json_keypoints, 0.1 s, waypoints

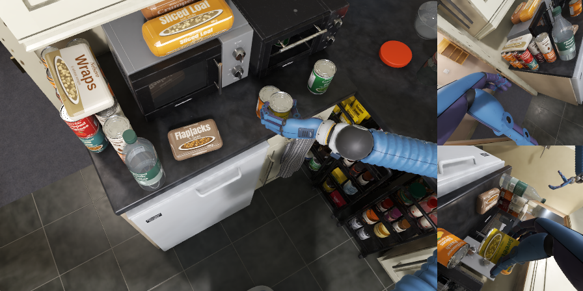R 663 -342 1128, 91 -19 -36, 20 98 0, 69, tips 15 0 145, 23 84 143, 6 84 143, -10 84 138. L 700 496 1267, 0 0 -100, -87 50 0, 116, tips 15 27 139, 23 -111 142, 6 -111 142, -10 -112 137. Camera 304 63 1977, 36 -20 -91, -48 -88 0
{"right": {"points": [552.8, -319.6, 1171.0, 653.5, -386.1, 1128.2, 671.6, -298.6, 1128.0], "thumb": [14.9, -0.2, 144.5], "index": [23.1, 84.1, 142.6], "middle": [6.1, 84.2, 142.7], "ring": [-10.3, 84.2, 138.1]}, "left": {"points": [700.0, 496.7, 1387.0, 640.8, 530.1, 1266.9, 758.9, 462.2, 1267.1], "thumb": [15.2, 26.9, 138.8], "index": [23.0, -110.9, 142.2], "middle": [6.0, -110.8, 142.1], "ring": [-10.5, -111.5, 137.5]}}

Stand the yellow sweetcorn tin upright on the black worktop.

{"right": {"points": [560.9, -385.1, 1159.4, 668.2, -434.4, 1116.2, 676.3, -359.4, 1116.7], "thumb": [15.4, 31.6, 146.7], "index": [21.2, 58.1, 137.4], "middle": [5.9, 71.2, 140.1], "ring": [-10.1, 76.4, 136.9]}, "left": {"points": [700.5, 496.3, 1386.8, 641.2, 529.7, 1266.7, 759.3, 461.8, 1266.8]}}
